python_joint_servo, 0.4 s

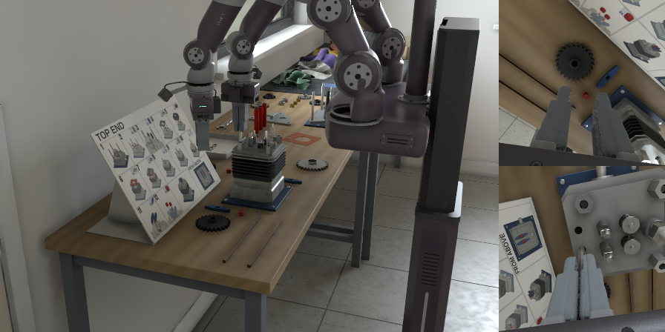R joints -38 32 17 94 1 37 -53, 392 68 208, 0 0 -100, -100 0 0, 6. L joints 12 26 12 111 0 31 -162, 417 264 219, -1 0 -100, 50 -87 0, 26. Torso joints 839. Base. Camera -159 1514 694, 32 -88 -36, -94 -34 0
right.servo_j([-0.656, 0.556, 0.289, 1.643, 0.009, 0.653, -0.925])
right.gripper.move(0.006)
left.servo_j([0.204, 0.461, 0.203, 1.937, 0.001, 0.549, -2.828])
left.gripper.move(0.026)
torso.move(0.839)
base.move(0.000, 0.000, 0.000)

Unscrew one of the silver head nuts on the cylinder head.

right.servo_j([-0.628, 0.432, 0.228, 1.669, 0.007, 0.814, -0.950])
right.gripper.move(0.000)
left.servo_j([0.062, 0.353, 0.261, 2.092, 0.001, 0.445, -2.852])
